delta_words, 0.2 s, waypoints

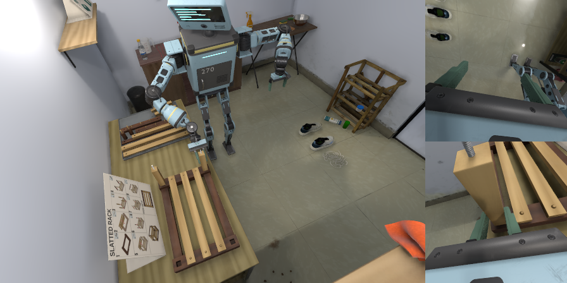R -151 977 657, 27 57 -78, -95 0 -33, 32. L 406 947 1278, 0 100 0, -95 0 -31, 110. Base. Camera 1084, -7 77 63, 100 9 0

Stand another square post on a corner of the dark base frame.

R down 1 open 15 L down 1 tipaway 0
